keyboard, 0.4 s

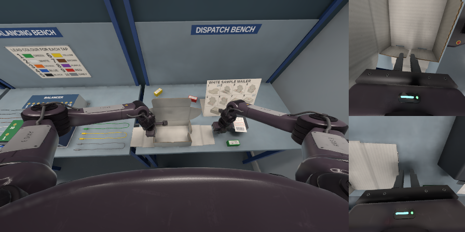R 304 764 339, 0 100 -3, 99 0 12, 16. L -138 710 324, 0 99 17, 1 17 -99, 18. Base. Camera 792, 0 85 53, 100 0 0

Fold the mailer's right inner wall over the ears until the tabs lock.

R> a3 f14 s1 L> f1
